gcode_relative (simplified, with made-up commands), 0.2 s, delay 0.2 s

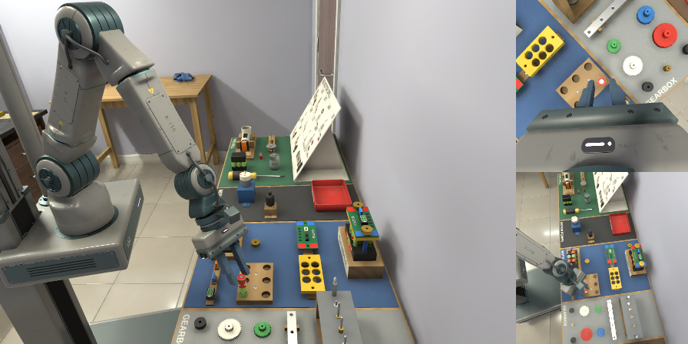R 450 -291 70, 28 -35 -89, -78 -63 0, 27. Base. Camera 439 -854 623, 11 87 -48, 99 -16 -6

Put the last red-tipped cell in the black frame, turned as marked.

G4 P0
